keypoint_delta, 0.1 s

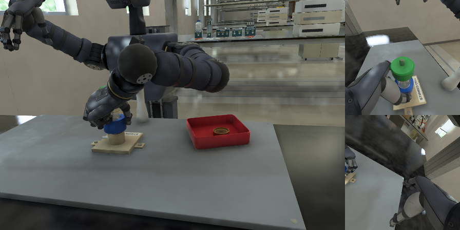R -398 40 754, 0 100 0, -39 0 -92, 96, tips 15 -12 123, 21 106 124, 4 106 125, -13 107 122, -28 104 102. L -162 231 607, 5 85 53, 100 -1 -9, 55, tips 14 -11 124, 24 -82 125, 6 -82 125, -9 -40 58, -22 -41 52. Camera 301, -2 35 94, 100 6 0

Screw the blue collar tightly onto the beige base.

R501500500 L520500500471500521457500476t501504500i500496500m500497500r500500502l501501502
